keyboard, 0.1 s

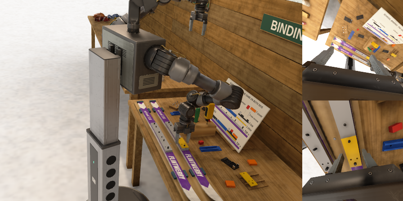R 258 952 1437, 0 100 0, 96 0 28, 56. L 329 406 1906, 0 100 0, 57 0 -83, 110. Base. Camera 1836, 3 44 90, 100 -8 0

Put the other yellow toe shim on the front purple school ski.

R> d5 r6 s4 z6
